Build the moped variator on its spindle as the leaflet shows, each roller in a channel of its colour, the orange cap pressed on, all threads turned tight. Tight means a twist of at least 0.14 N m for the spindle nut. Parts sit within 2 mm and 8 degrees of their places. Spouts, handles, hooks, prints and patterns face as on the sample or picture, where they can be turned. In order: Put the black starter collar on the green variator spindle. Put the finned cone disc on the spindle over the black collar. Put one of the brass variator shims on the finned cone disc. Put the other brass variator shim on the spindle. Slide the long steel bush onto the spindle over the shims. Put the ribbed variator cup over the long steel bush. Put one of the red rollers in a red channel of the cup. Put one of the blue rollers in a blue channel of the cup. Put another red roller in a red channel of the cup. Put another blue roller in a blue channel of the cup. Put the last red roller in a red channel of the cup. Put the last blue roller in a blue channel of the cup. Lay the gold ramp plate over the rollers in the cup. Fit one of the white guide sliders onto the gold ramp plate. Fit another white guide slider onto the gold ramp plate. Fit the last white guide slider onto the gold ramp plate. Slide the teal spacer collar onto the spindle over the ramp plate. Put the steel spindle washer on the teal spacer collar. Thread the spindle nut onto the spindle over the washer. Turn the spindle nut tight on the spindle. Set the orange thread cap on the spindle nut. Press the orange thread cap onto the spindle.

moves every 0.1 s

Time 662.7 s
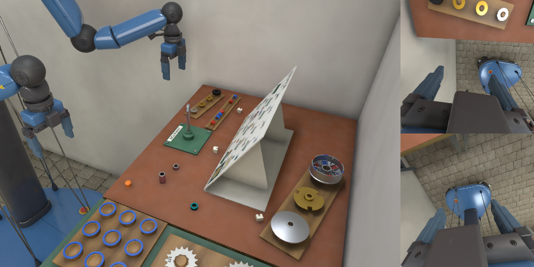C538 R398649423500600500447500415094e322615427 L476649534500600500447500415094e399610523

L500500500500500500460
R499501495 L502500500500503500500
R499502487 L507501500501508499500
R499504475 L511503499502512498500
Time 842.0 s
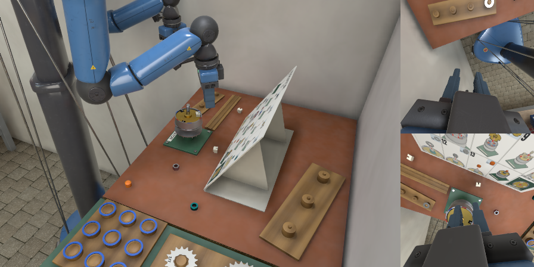C538 R509635459509600503513502401024e432606434 L477637541504600500419504442031e399603544

hold
hold
hold
R500500501 L499500500
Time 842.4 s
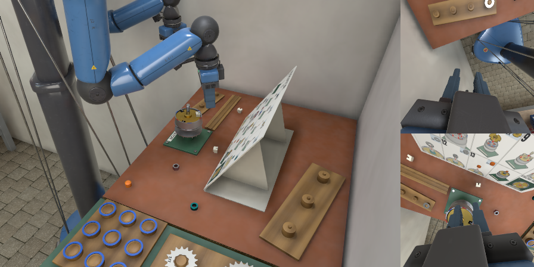C538 R509635459509600503513502401024e433606434 L477637541504600500419504442031e399603544

hold
hold
hold
B499501496
B494502486
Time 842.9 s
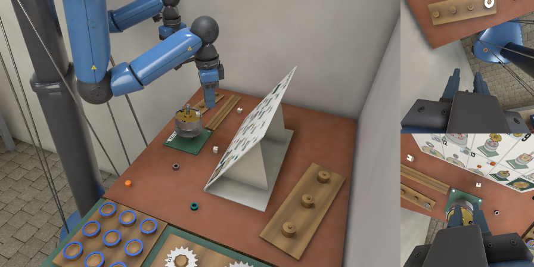C538 R509636459509600503513502401024e432606434 L477637541504600500419504442031e398603545

B488505472
B482507458
B477510446
B473511438
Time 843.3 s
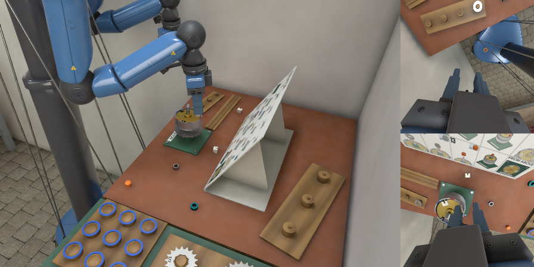C538 R498636449509600502501502400024e418606434 L476637535504600499412503452031e398603548

B471513432
B470513430
B471513431
B473512436
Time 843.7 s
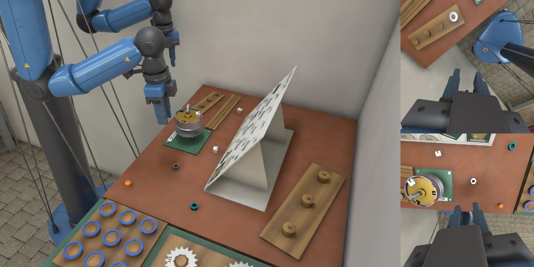C538 R473635436510600500479502402024e393606438 L470637524504600499404504472031e397603553

B477511444
B481508454
B486506466
B492503480
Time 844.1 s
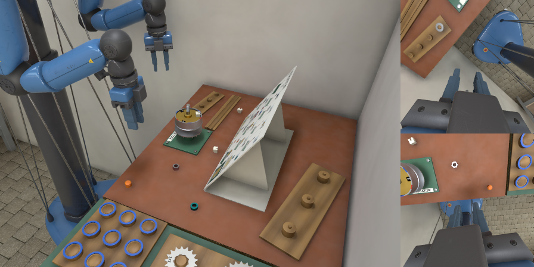C538 R455635431510600498465502406024e377606444 L465636518504600498401504486031e398603557

hold
hold
hold
hold
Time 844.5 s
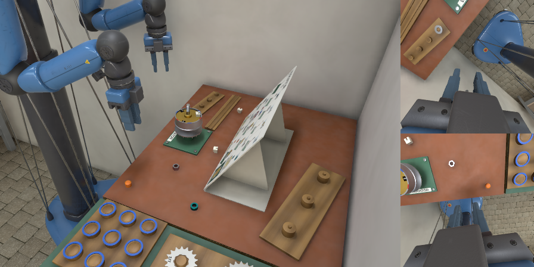C538 R455636430509600498464502407024e376606444 L466637517504600498401503487031e398603557

hold
hold
L506500499500502500500
L517501496500504499500
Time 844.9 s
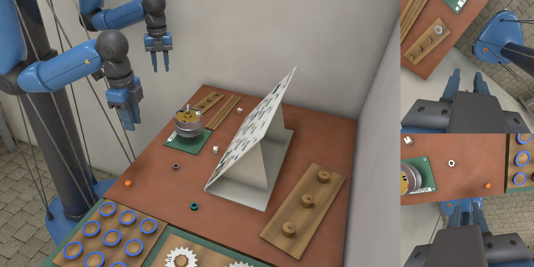C538 R454635430510600498464502407024e376606444 L466637517504600498401504489031e399604557

L532502492500507499500
L543503490500510499500
L548504490501512499500
L548506490501513500500
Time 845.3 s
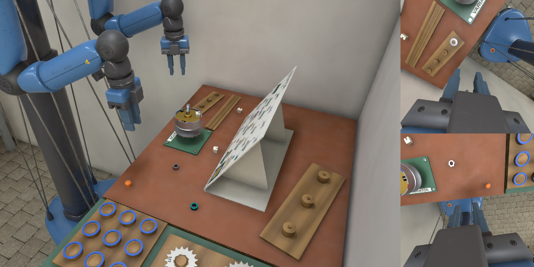C538 R455636430509600498464502407024e376606444 L483638513505600498400505503031e413606548

L547510491502513502500
L546514493502512503500
L545518494501512502500
L544522495501513500500
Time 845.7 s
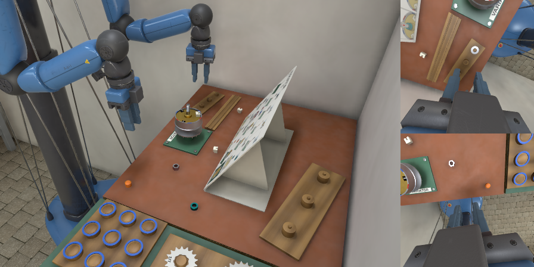C538 R455635430509600498464502407024e376606444 L504645510500600499403500522031e432605539

L543525497500513500500
L541527498500512500500
L540529498500512499500
L540529498500512499500
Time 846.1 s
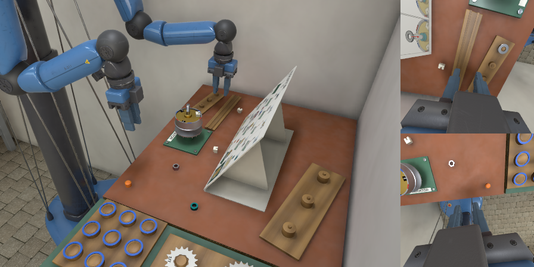C538 R455635430509600498464502407024e376606444 L523657508499600500409500541031e448601535

L539528497500512499500
L537526497500511499500
L528520499500508499500
L517513499500505499500
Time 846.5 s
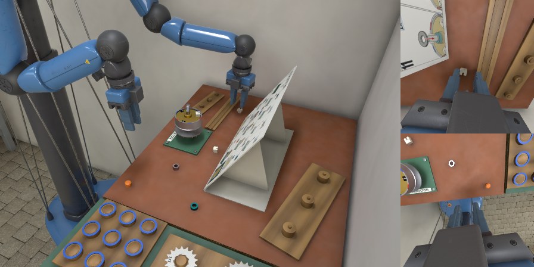C538 R455636430509600498464502407024e376606444 L539668507499600500417499555031e464593531

L507506499500503499500
L502501500
hold
hold
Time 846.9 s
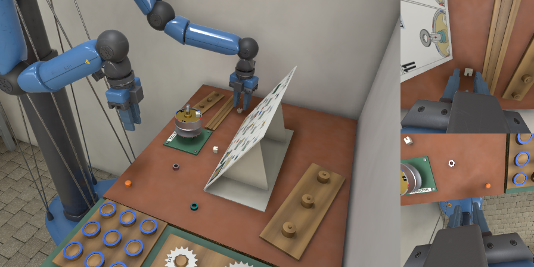C538 R454635430509600498464502407024e376606444 L541669507500600500418500557031e467591530

L498501500500499500500
L497503501500498500500
L498505501
L499507500
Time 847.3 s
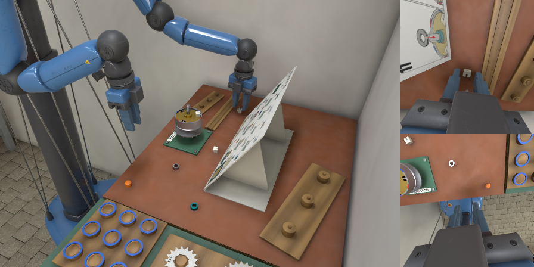C538 R455636430509600498464502407024e376606444 L540671507500600500417500556031e466592530

L500508500
L500508500
hold
L500501500
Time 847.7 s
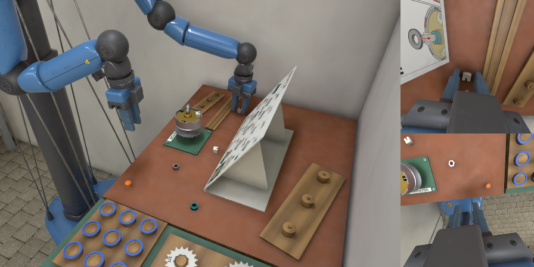C538 R455635430509600498464502407024e376606444 L540674507500600500417500556031e467591530

L500500500500500500469
hold
hold
hold
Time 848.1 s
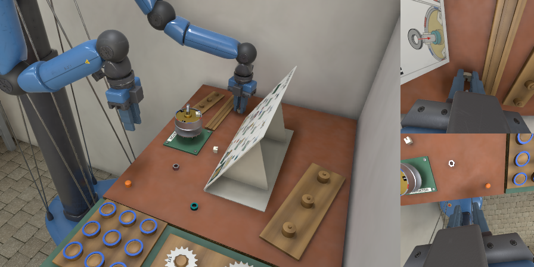C538 R455635430509600498464502407024e376606444 L540674507500600500417500556016e467591530

hold
hold
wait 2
L499491500
L497482498500499500500
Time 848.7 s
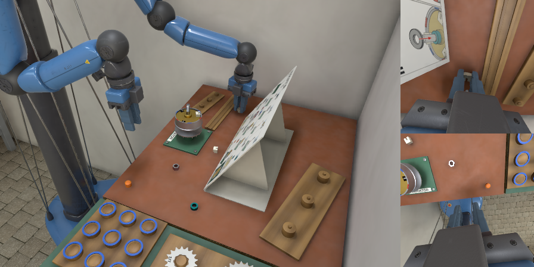C538 R455636430509600498464502407024e376606444 L540672507500600500417500556016e466592530

L489477494500493500500
L479475489500488500500
L473477486500484500500
L470481484500481501500
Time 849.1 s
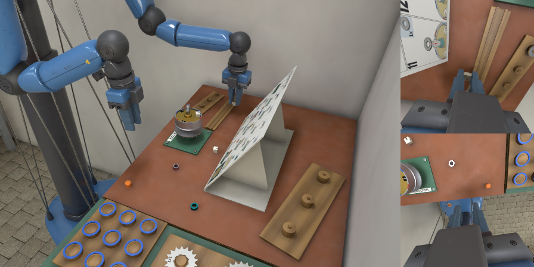C538 R455636430509600498464502407024e376606444 L532662503501600500409501541016e457597531

L468484483500481501500
L468485482500481501500
L469484483500481501500
L469484483500481500500
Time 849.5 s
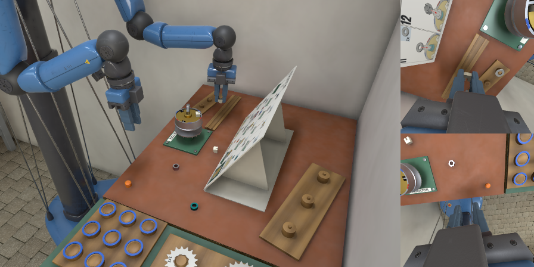C538 R455636430509600498464502407024e376606444 L518655496500600500401500513016e447601531

L469484483499481500500
L469484483499481501500
L469484483500481501500
L470486483500481501500
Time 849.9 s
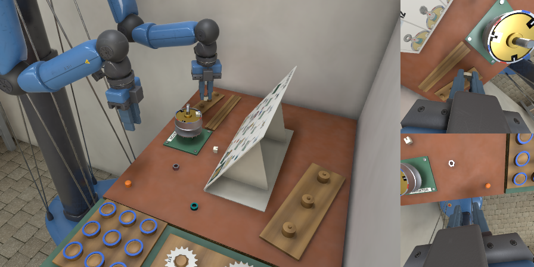C538 R455635430509600498464502407024e376606444 L504647488500600500401500484016e439603532

L472489481500481501500
L473492480500481500500
L475497478500481500500
L477502477500482501500
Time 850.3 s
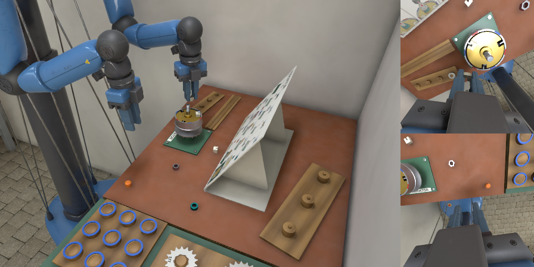C538 R455635430509600498464502407024e376606444 L492644479501600500410501456016e434604531

L483506480499485501500
L490508484499489500500
L495505492500494500500
L499501498
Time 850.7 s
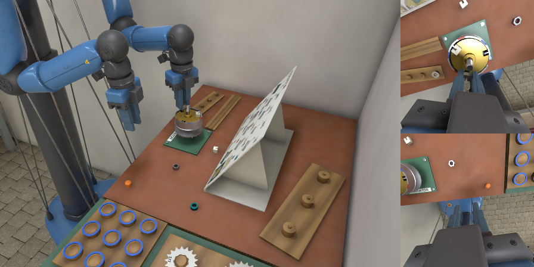C538 R455635430509600498464502407024e376606444 L487646472500600500419500441016e433604529

L500500500
hold
hold
L500500500502500497500
L500501499504500494500
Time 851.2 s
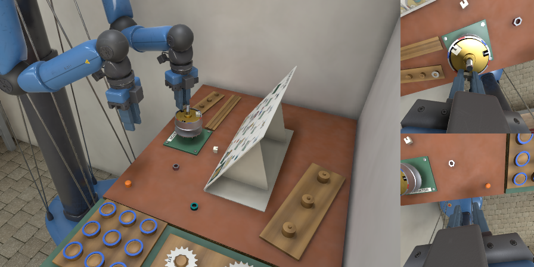C538 R455635430509600498464502407024e376606444 L487647472502600501419502441016e433604529

L500502499507500491500
L499503500508500489500
L498502500507500490500
L499502499505499493500
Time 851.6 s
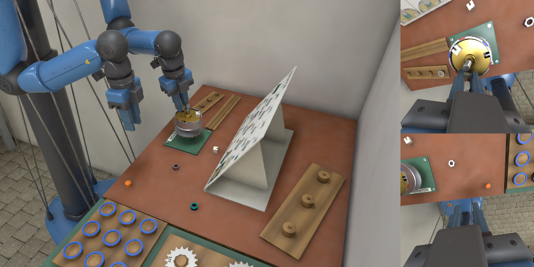C538 R455636430509600498464502407024e376606444 L487648472516598512421520442016e431604529

L500503499503499496500
L500503500501500499500
L500502501500502500500
L500501502500503500500
